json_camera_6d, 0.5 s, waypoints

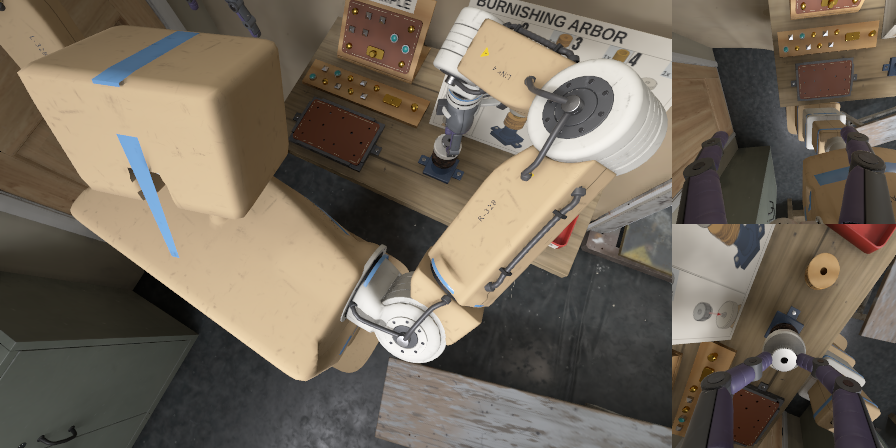R 240 -179 758, 14 28 95, -5 96 -27, 26, tips 0 -21 146, 0 21 146. L -207 -379 654, 14 28 95, 84 48 -26, 126, tips 0 75 146, 0 -74 147. Base. Camera 848, -14 -27 -95
{"right": {"position": [0.240, -0.179, 0.758], "rotation": [0.989, 0.009, -0.147, -0.050, 0.960, -0.274], "gripper": 0.026, "thumb": [0.000, -0.021, 0.146], "index": [0.000, 0.021, 0.146]}, "left": {"position": [-0.207, -0.379, 0.654], "rotation": [0.529, -0.833, 0.164, 0.837, 0.480, -0.262], "gripper": 0.126, "thumb": [0.000, 0.075, 0.146], "index": [0.000, -0.074, 0.147]}, "base": [0.000, 0.000, 0.000]}

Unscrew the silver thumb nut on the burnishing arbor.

{"right": {"position": [0.240, -0.179, 0.756], "rotation": [0.483, -0.858, 0.176, 0.864, 0.435, -0.252], "gripper": 0.011, "thumb": [0.000, -0.006, 0.139], "index": [0.000, -0.003, 0.136]}, "left": {"position": [-0.207, -0.379, 0.655], "rotation": [0.529, -0.833, 0.163, 0.837, 0.480, -0.262], "gripper": 0.126, "thumb": [0.000, 0.075, 0.146], "index": [0.000, -0.074, 0.147]}, "base": [0.000, 0.000, 0.001]}
